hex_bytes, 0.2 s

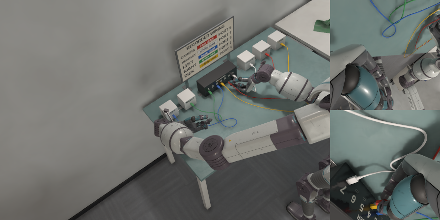R 152 1499 1290, -90 17 39, 12 98 -17, 0, tips 22 45 153, 24 70 155, 9 56 79. L -30 1345 929, 91 -41 3, -41 -91 -6, 11, tips 21 -36 153, 23 -80 155, 9 -54 93. Base. Camera 1560, -15 79 60, 98 19 0

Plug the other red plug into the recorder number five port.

8008008007FB7FE80EFFF80080080080080080080080080E800800800800800800E8C800800800800800800800800800800800800
